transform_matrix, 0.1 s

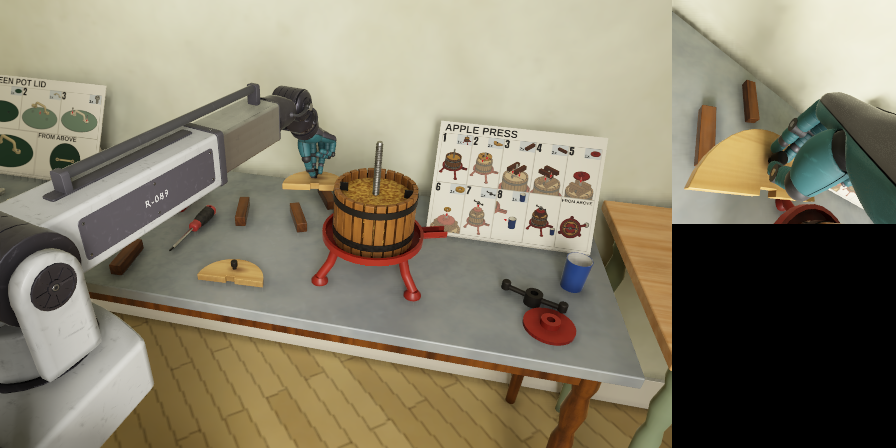R 795 -76 194, -2 -11 -99, 100 0 -2, 7, tips 16 36 121, 23 59 122, 6 58 123, -8 28 65, -17 31 57. Base. Camera -268 -532 771, 79 29 -53, 37 -93 3
matrix: 0.003 1.000 -0.016 0.795 0.994 -0.005 -0.112 -0.076 -0.112 -0.016 -0.994 0.194; gripper: 0.007; thumb: 0.016 0.036 0.121; index: 0.023 0.059 0.122; middle: 0.006 0.058 0.123; ring: -0.008 0.028 0.065; little: -0.017 0.031 0.057
base: 0.000 0.000 0.000

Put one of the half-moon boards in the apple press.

matrix: 0.047 0.999 -0.018 0.811 0.990 -0.049 -0.136 -0.104 -0.136 -0.011 -0.991 0.236; gripper: 0.000; thumb: 0.016 0.051 0.116; index: 0.022 0.053 0.120; middle: 0.005 0.049 0.119; ring: -0.008 0.028 0.064; little: -0.017 0.031 0.058
